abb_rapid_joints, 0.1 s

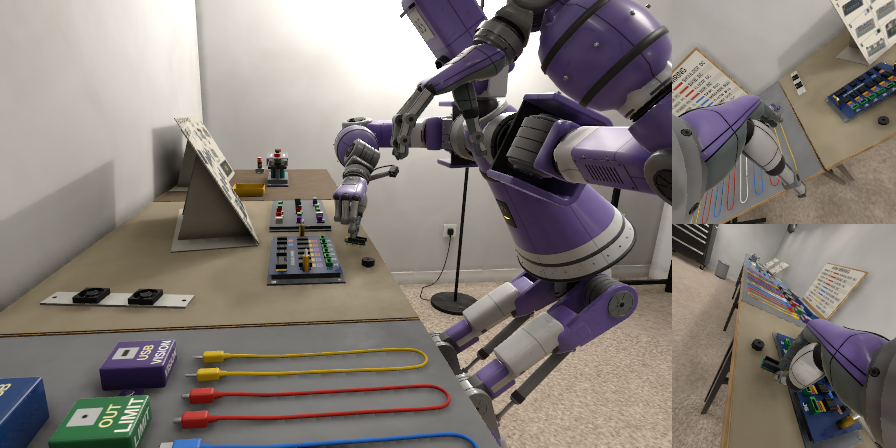R joints 123 43 -98 131 -129 34 -138, 419 56 43, 8 31 -95, 41 86 31, 0, tips 15 37 123, 17 52 124, 7 45 63, -10 43 56. L joints 147 97 -61 127 100 -100 31, 348 367 259, 0 0 -100, -100 0 0, 96, tips 15 12 123, 21 -106 124, 4 -106 125, -13 -107 122. Torso joints 280. Base. Camera 565 965 317, -11 -96 -26, -99 12 1
T_ROB_R: MoveAbsJ [122.6,43.1,-98.3,130.9,-129.2,34.1,-137.6], vmax, fine, tool0;
T_ROB_R: g_MoveTo 0.0;
T_ROB_R: Set_thumb [14.9,37.3,123.3];
T_ROB_R: Set_index [17.2,52.1,123.8];
T_ROB_R: Set_middle [6.8,44.6,63.0];
T_ROB_R: Set_ring [-10.0,42.8,55.6];
T_ROB_L: MoveAbsJ [147.3,97.2,-60.6,127.2,100.3,-100.2,31.5], vmax, fine, tool0;
T_ROB_L: g_MoveTo 96.0;
T_ROB_L: Set_thumb [15.1,12.0,123.1];
T_ROB_L: Set_index [21.1,-105.7,124.2];
T_ROB_L: Set_middle [4.0,-106.2,125.3];
T_ROB_L: Set_ring [-12.5,-106.9,121.5];
Set_torso [280.0];
Set_base [0.0,0.0,0.0];

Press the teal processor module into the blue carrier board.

T_ROB_R: MoveAbsJ [122.6,43.1,-98.3,130.9,-129.1,34.1,-137.7], vmax, fine, tool0;
T_ROB_R: Set_thumb [14.3,41.4,122.1];
T_ROB_R: Set_index [17.6,47.7,122.2];
T_ROB_R: Set_middle [6.7,44.8,63.8];
T_ROB_R: Set_ring [-10.0,42.8,56.4];
